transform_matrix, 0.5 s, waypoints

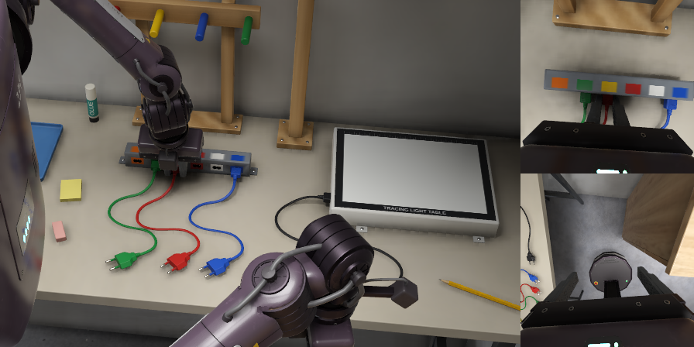R 444 4 1033, 0 0 -100, 0 -100 0, 110. L 269 594 822, 6 31 -95, 98 -18 0, 18. Camera 285 -606 1944, 9 72 -69, 100 -9 3
right matrix: 1.000 0.001 -0.002 0.444 0.001 -1.000 0.000 0.004 -0.002 0.000 -1.000 1.033; gripper: 0.110
left matrix: 0.167 0.984 0.057 0.269 0.933 -0.177 0.313 0.594 0.319 0.001 -0.948 0.822; gripper: 0.018

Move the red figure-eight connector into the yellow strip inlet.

right matrix: 1.000 0.002 -0.002 0.444 0.002 -1.000 -0.003 0.008 -0.002 0.003 -1.000 1.033
left matrix: 0.160 0.985 0.062 0.270 0.926 -0.172 0.335 0.595 0.341 0.003 -0.940 0.820; gripper: 0.000
